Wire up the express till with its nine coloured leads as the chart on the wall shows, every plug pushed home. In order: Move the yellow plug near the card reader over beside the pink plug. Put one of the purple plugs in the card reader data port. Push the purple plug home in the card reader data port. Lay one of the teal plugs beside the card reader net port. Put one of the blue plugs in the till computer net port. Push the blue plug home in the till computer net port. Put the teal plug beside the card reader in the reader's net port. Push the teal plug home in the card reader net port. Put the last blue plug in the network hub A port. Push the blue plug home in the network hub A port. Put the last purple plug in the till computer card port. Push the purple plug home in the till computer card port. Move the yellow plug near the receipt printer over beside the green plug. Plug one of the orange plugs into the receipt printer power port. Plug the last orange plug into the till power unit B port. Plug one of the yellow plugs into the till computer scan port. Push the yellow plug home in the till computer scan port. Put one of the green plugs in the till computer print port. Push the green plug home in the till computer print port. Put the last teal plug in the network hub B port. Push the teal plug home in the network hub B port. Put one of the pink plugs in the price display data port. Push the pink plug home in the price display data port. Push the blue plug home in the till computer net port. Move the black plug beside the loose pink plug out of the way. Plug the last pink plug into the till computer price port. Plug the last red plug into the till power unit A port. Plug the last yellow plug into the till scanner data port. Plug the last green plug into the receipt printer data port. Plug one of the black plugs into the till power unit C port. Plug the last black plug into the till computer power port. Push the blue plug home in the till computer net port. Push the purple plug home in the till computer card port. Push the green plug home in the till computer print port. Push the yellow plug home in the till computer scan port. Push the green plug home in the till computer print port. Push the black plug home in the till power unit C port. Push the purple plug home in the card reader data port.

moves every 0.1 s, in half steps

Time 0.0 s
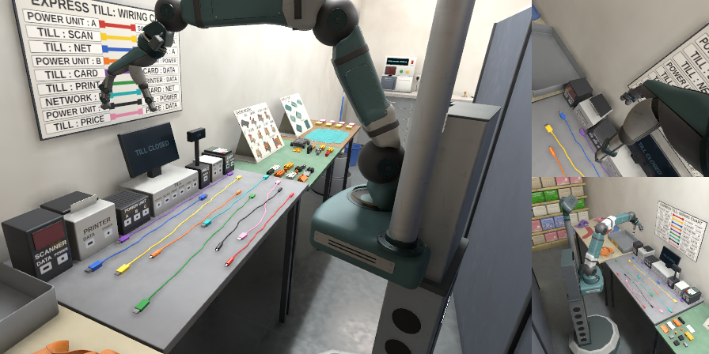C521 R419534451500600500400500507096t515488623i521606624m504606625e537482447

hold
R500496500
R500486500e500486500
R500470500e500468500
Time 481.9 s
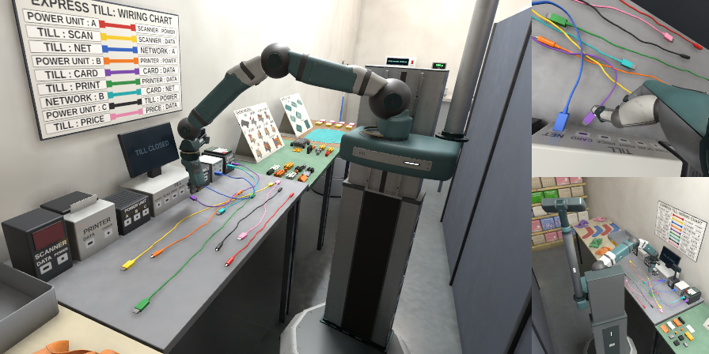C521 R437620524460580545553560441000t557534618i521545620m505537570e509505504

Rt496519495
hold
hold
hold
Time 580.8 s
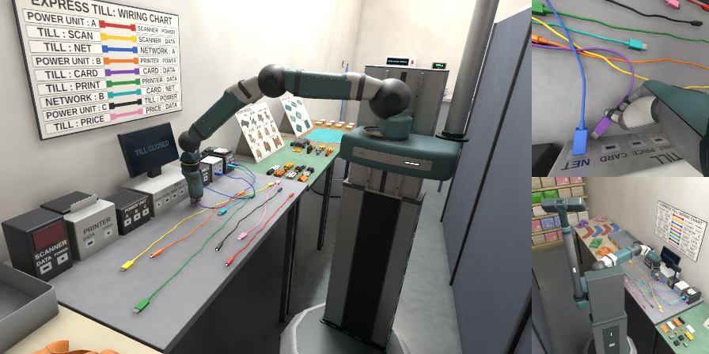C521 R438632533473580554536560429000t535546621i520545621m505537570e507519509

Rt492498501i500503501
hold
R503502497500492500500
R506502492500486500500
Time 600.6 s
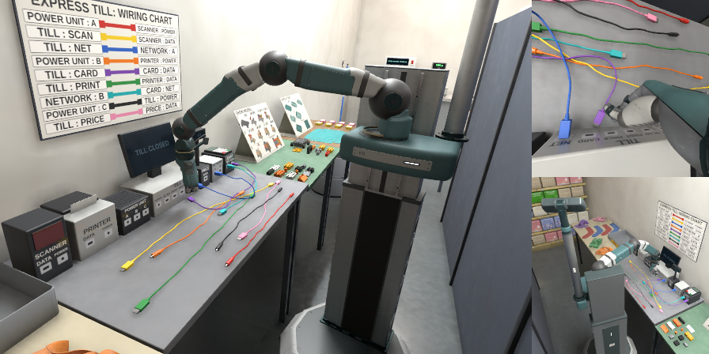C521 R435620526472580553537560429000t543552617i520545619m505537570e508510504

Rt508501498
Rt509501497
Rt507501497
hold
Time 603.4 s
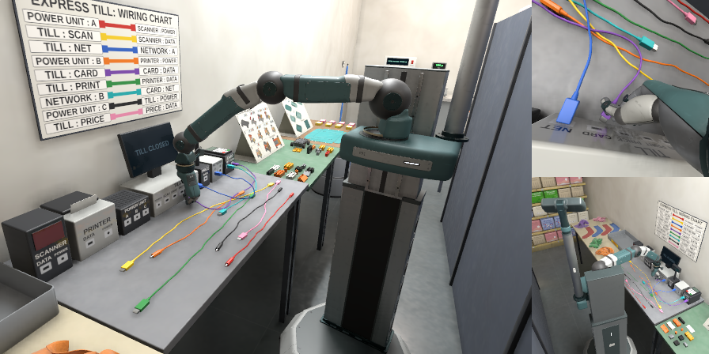C521 R432633531459580544554560441000t554553611i521545620m505537570e507524507

Rt500501500
Rt500503499
Rt499505498i500501501
Rt495505500
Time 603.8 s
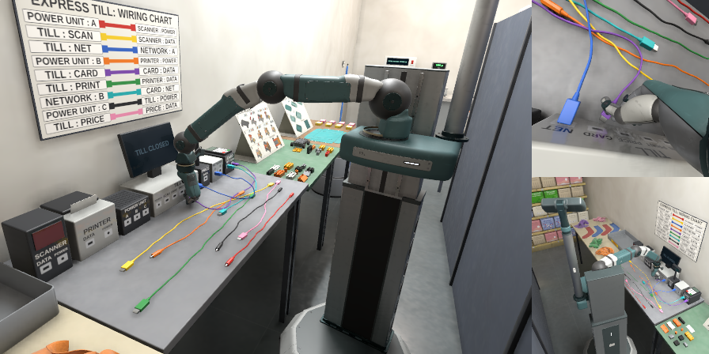C521 R432633531459580544554560441000t554555610i521545620m505537570e507524507

hold
hold
Rt497501500i500500499
Rt498499501
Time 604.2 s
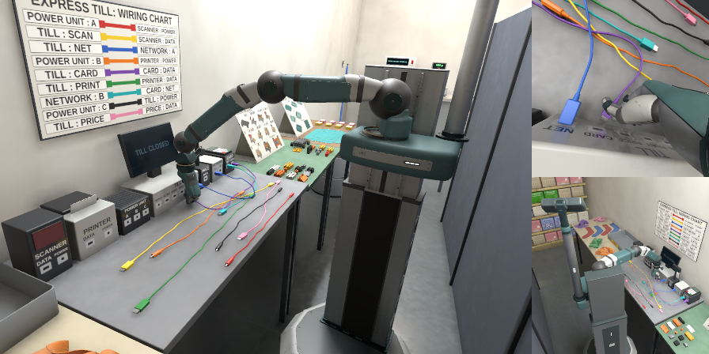C521 R432633531459580544554560441000t553556611i521546620m505537570e507524507

Rt499497501
Ri500499500
hold
Rt498499501i500498500
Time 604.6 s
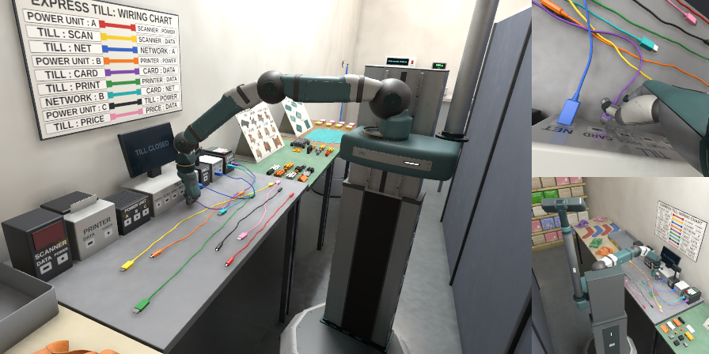C521 R432633531459580544554560441000t553553611i521544619m505537570e507524507

Ri500499500
Rt497502500i500501500
Rt497503500i500502501
Rt497505499
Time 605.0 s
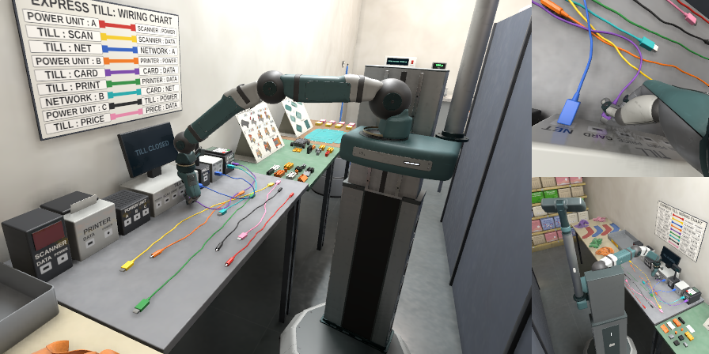C521 R432633531459580544554560441000t552553611i521545619m505537570e507524507

Rt497506499i500503501
R500500500
R503492495
R506484492i500501500
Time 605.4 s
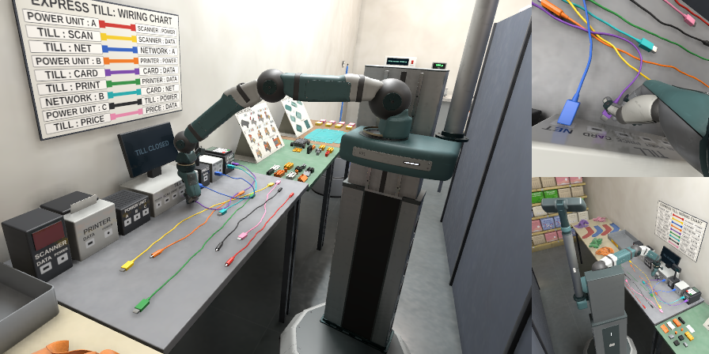C521 R432632530459580544554560441000t551557611i521547620m505537570e507523507

R505474495i500499500
R503470497i500498499
R502480500t497501500i500498500
Ri500498500
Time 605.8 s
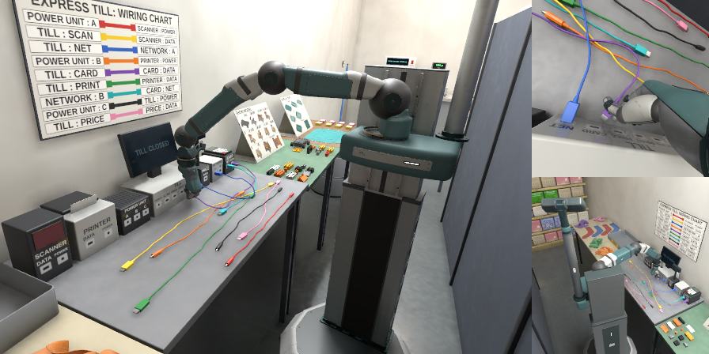C521 R433627530459580544554560441000t551558610i520545620m505537570e507517507

hold
Ri500499499
hold
R500496500500498500500
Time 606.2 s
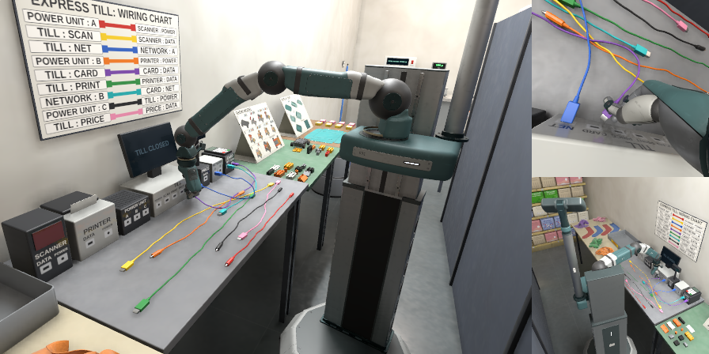C521 R433627530459580544554560441000t551558610i520543619m505537570e507517507

R508482506500492500500
R516470515500486500500
R519464518500482502500
R520466522500480502500
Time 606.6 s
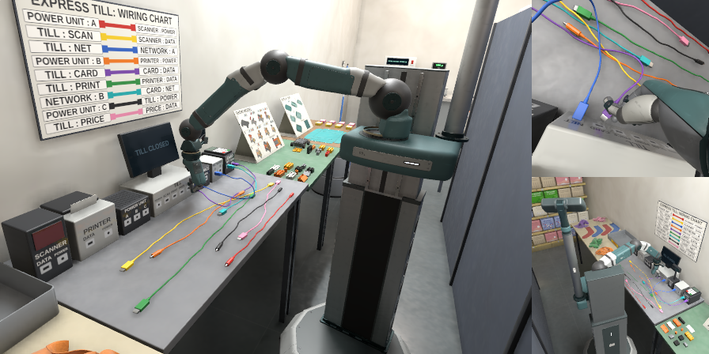C521 R436621533454579540560561448000t551558610i520543619m505537570e509509508

R517478529500476502500
R517492535500472502500
R516500539500472502500
R513502536502476501500
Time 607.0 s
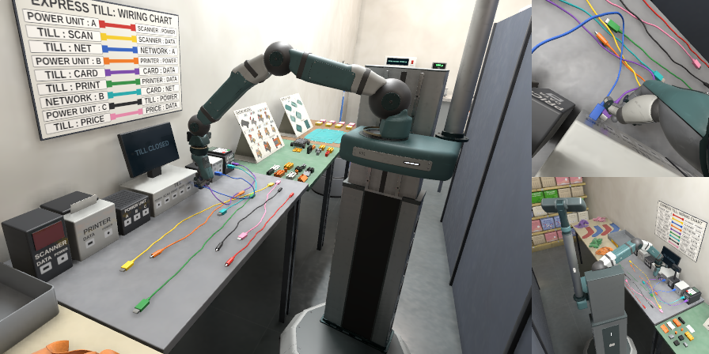C521 R439619540446578530568562461000t551558610i520543619m505537570e511504512

R504508526
R497512513
R498510507500500500500
R499502502
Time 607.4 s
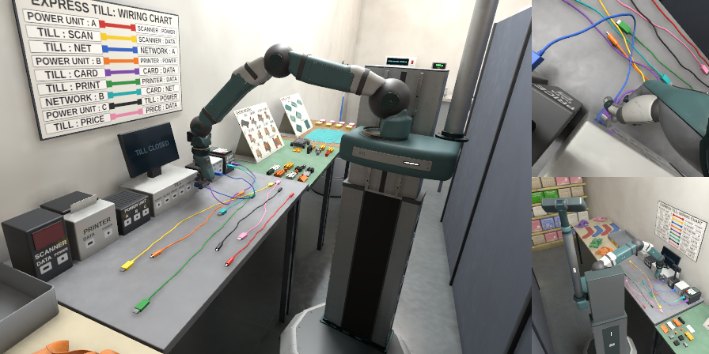C521 R439621543444578529569563464000t551558610i520543619m505537570e511505515

hold
hold
hold
R500502502
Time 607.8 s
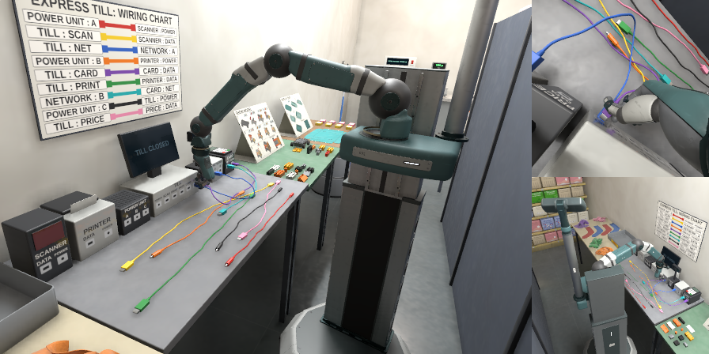C521 R439621543444578529569563464000t551558610i520543618m505537570e511505515

R501506504
R499508504
R499508502
R499508502i500504502
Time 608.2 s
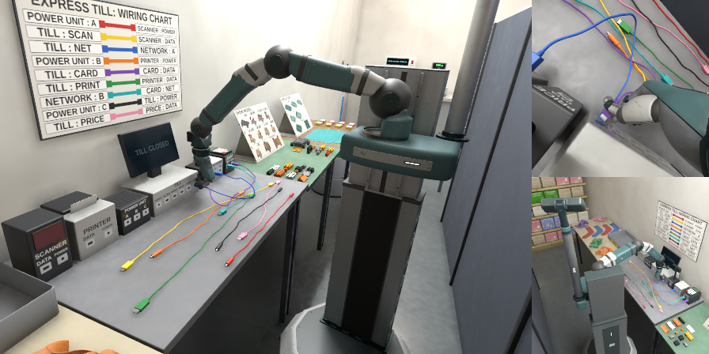C521 R439622543444578529569563463000t551559610i520542618m505537570e511506515

R498510500i500504502
R498510500
R498510500
R498510500t498500501
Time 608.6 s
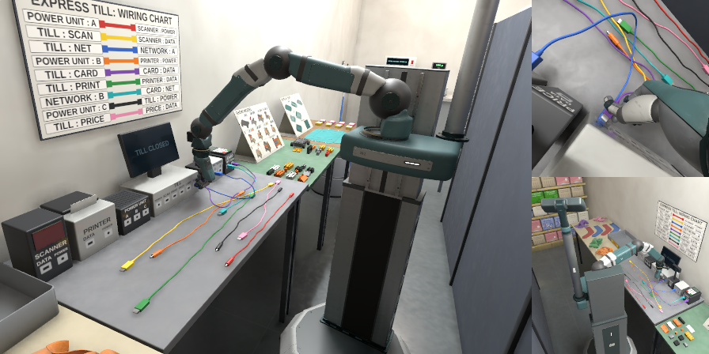C521 R439623543444578529569563463000t551559609i520543618m505537570e511506515

hold
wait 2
R498502500
R500496500
R502492500
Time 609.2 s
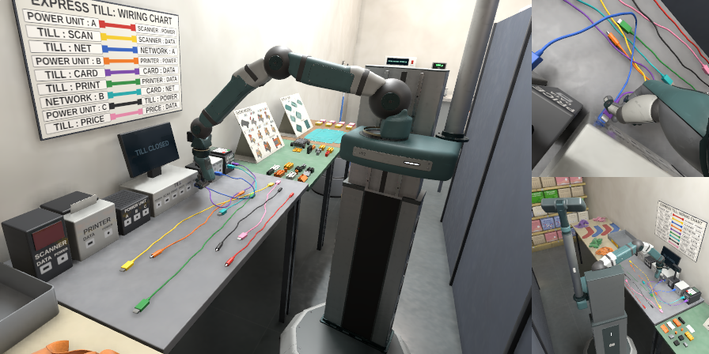C521 R439622543444578529569563463000t552559609i520544619m505537570e511506515

R504490499i500501501
R503492497
hold
hold
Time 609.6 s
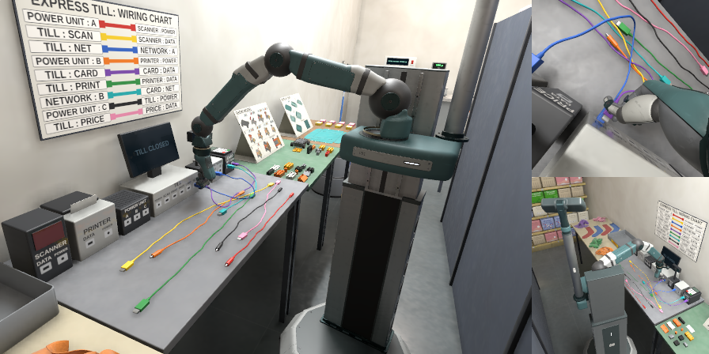C521 R440621543444578529569563464000t551559610i520545620m505537570e511504515

Ri500500499
R502500500
R507500496
R512502491500502500500
